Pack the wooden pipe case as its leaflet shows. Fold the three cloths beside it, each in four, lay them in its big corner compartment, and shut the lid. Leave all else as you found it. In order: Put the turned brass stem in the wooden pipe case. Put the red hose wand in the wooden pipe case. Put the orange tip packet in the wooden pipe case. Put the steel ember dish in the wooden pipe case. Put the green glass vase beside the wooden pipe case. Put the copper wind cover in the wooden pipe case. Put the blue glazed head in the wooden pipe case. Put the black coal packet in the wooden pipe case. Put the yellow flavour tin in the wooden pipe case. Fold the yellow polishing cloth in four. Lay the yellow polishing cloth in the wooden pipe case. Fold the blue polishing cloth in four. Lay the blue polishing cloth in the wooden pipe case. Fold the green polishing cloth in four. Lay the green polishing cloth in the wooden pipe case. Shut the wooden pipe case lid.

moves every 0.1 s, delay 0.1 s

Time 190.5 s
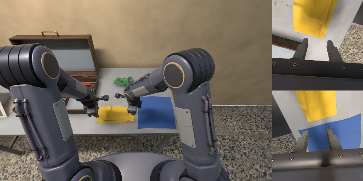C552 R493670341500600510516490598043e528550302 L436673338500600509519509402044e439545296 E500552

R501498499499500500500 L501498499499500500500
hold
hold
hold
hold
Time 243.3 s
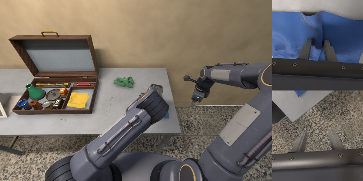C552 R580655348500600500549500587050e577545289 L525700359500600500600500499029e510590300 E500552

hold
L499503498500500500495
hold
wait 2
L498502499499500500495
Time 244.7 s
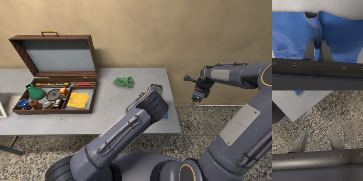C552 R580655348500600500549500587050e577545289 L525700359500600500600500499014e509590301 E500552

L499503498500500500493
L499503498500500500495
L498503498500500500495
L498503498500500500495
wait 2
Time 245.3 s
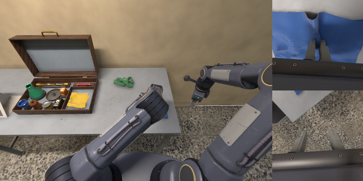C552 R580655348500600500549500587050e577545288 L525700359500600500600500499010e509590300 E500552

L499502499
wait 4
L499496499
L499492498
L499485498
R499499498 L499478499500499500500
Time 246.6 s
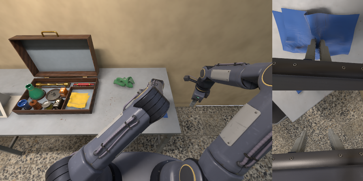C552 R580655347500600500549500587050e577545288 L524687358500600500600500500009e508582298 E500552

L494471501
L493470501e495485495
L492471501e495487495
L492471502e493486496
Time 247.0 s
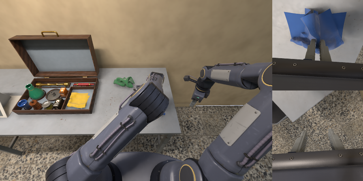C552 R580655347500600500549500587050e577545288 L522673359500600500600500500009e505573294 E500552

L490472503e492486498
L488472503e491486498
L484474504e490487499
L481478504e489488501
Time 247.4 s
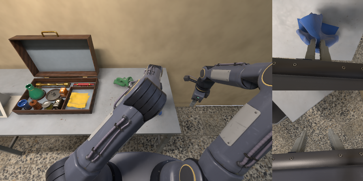C552 R580655347500600500549500587050e577545288 L518663361500600500600500500009e502568293 E500552

L477482505e488489503
L474487506e488491505
L471492506e488493506
L470496506500499500500e488495508
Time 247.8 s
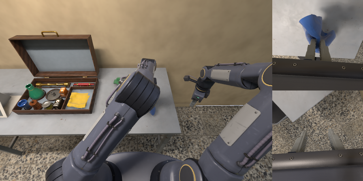C552 R580655347500600500549500587050e577545288 L509657363500600500600500500009e498563293 E500552

L471498506e488496508
L470499506e488497509
L470499506
L470500506
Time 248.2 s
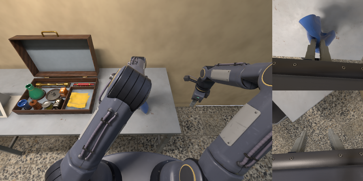C552 R580655347500600500549500587050e577545288 L497656366500600500600500500009e492561296 E500552

L470500506
L469499506
L470499505500499500500
L471500505
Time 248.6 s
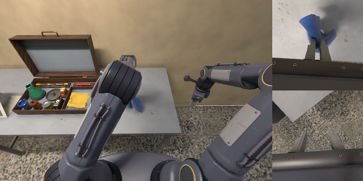C552 R580655347500600500549500587050e577545288 L483656369500600500600500501009e485559300 E500552

L471499506
L470499506e488502510
L470499506e489502510
L470499506
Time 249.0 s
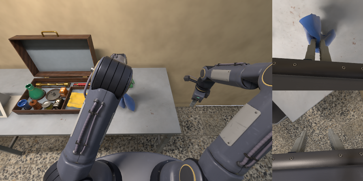C552 R580655347500600500549500587050e578545288 L473656371500600500600500501009e481558303 E500552

L471499506
L470500506500499500500
L473500506
L476499505
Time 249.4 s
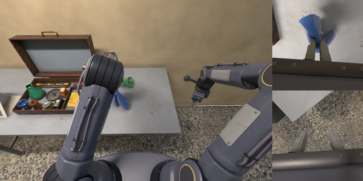C552 R580655347500600500549500587050e578545288 L461657374500600500600500502009e475559306 E500552

L481499503
L484499502
L488499501
L491499501
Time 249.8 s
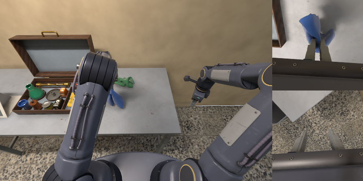C552 R580655347500600500549500587050e578545288 L454657376500600500600500502009e470559309 E500552

L495500500
hold
hold
hold
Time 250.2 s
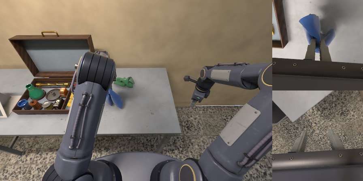C552 R580655347500600500549500587050e578545288 L452657376500600500600500502009e469559310 E500552

hold
hold
hold
hold
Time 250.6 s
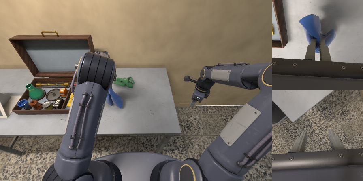C552 R580655347500600500549500587050e578545288 L452657376500600500600500502009e469559310 E500552

hold
L497500499
L493500500
L488501501
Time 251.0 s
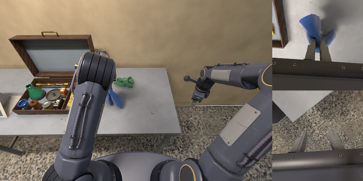C552 R580655347500600500549500587050e578545288 L452657376500600500600500502009e469560310 E500552

L484501502
L482502502
L481502502e493506506
L480503502
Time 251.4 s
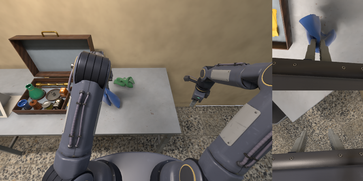C552 R580655347500600500549500587050e578545288 L445658377500600499600500502009e466560311 E500552

L480503502
L480503502
L480503502
L479503502
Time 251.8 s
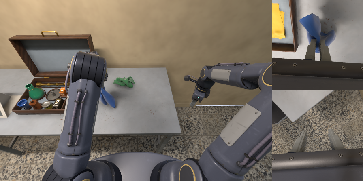C552 R580655347500600500549500587050e578545288 L437659378500600499600500502009e462562314 E500552

L479504501
L480505500
L480506499
L480506499
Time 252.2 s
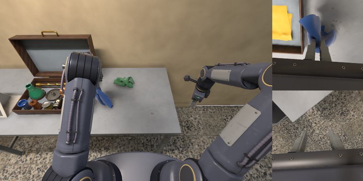C552 R580655347500600500549500587050e578545288 L428661379500600499600500502009e456564316 E500552

L481506499
L481506499
L481506499
L480506498e491507506
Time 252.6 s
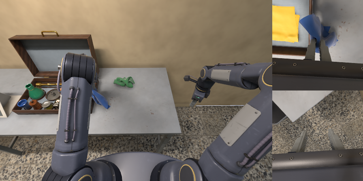C552 R580655347500600500549500587050e578545288 L420664379500600499600500502009e451566318 E500552

L481506498501500499500e490507506
L481506499
L481506499500500498500
L482506499500500498500
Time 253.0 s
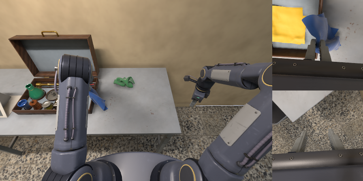C552 R580655347500600500549500587050e578545288 L412667378502600500600498502009e446569320 E500552

L481507499500500498500
L481507499501500498500
L481507499500500497500
L482506499500500497500
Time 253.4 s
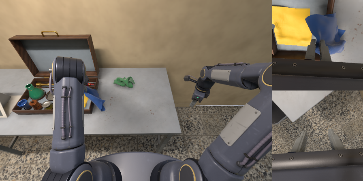C552 R580655347500600500549500587050e578545288 L406670378505600500600495502009e441571321 E500552

L482507499500500497500
L483508499
L484509498500500497500
L484509499501500497500
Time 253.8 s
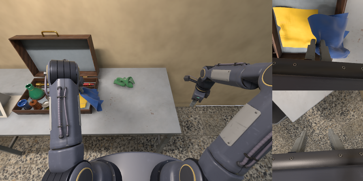C552 R580655347500600500549500587050e578545288 L398674378509600500600491502009e432576323 E500552

L483510498501500497500
L483510499500500497500
L484511499500500496500
L485510499500500496500
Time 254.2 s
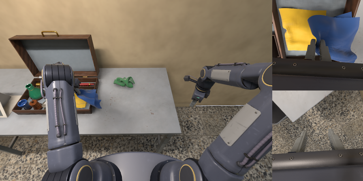C552 R580655347500600500549500587050e578545288 L391678378514599500599486502009e425582324 E500552

L484511499501500497500
L485511499500500497500
L485511498500500497500
L485511499500500496500
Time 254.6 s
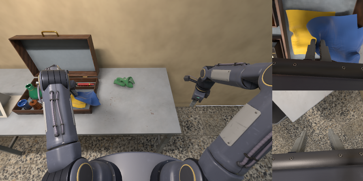C552 R580655347500600500549500587050e578545288 L384683378519598500598481502009e418589324 E500552

L485511499501500496500
L487511499501500497500
L489509499500500497500
L492508499
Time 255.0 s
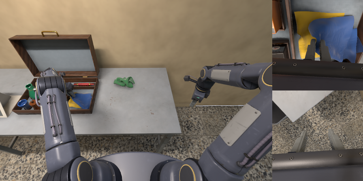C552 R581655347500600500549500587050e578545288 L380687378523597501597477502009e412595323 E500552

L492506498500500498500
L495504499
L496503499500500499500
hold
